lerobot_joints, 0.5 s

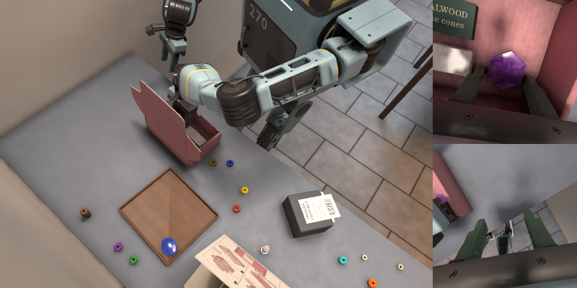R joints 30 37 -38 134 38 -111 56, 334 -203 142, 24 1 -97, 1 -100 -1, 55. L joints 87 -2 -120 87 68 -65 115, 369 -43 21, 17 5 -98, 25 -97 0, 59. Torso joints 517. Base. Camera 659 577 976, -32 -41 -86, -86 50 8
{"right_j1.pos": 30.0, "right_j2.pos": 37.2, "right_j3.pos": -37.7, "right_j4.pos": 134.2, "right_j5.pos": 37.7, "right_j6.pos": -111.5, "right_j7.pos": 55.9, "right_grip.pos": 50, "left_j1.pos": 86.5, "left_j2.pos": -2.0, "left_j3.pos": -119.5, "left_j4.pos": 87.3, "left_j5.pos": 68.2, "left_j6.pos": -64.9, "left_j7.pos": 114.8, "left_grip.pos": 54, "t1.pos": 516.6, "forward.pos": 0.0, "left.pos": 0.0, "turn_left.pos": 0.0}

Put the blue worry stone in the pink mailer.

{"right_j1.pos": 30.0, "right_j2.pos": 37.2, "right_j3.pos": -37.7, "right_j4.pos": 134.2, "right_j5.pos": 37.7, "right_j6.pos": -111.5, "right_j7.pos": 55.9, "right_grip.pos": 50, "left_j1.pos": 92.3, "left_j2.pos": 0.6, "left_j3.pos": -116.1, "left_j4.pos": 94.4, "left_j5.pos": 71.8, "left_j6.pos": -68.6, "left_j7.pos": 115.7, "left_grip.pos": 54, "t1.pos": 516.6, "forward.pos": 0.0, "left.pos": 0.0, "turn_left.pos": 0.0}
